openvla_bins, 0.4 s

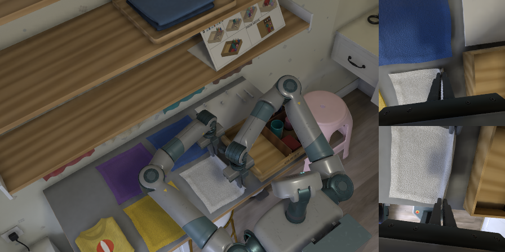R 225 252 1755, 17 58 80, 81 -54 22, 6. L 113 125 1870, 16 57 80, 81 -54 23, 6. Base. Camera 1588, -8 -62 -78

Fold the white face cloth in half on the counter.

106 132 111 138 137 119 15 106 132 111 137 138 119 14 128 128 128
